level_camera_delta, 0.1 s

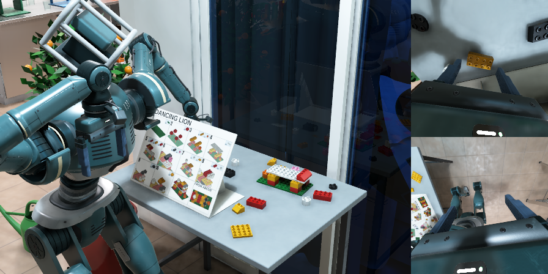R -253 551 1112, 0 100 0, -55 0 -84, 110. L -77 935 1927, 1 100 0, 31 0 -95, 79. Base. Camera 988, -1 41 91, 100 3 0

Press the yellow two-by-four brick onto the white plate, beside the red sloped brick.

R500500500 L502516500500500500500 B500500500
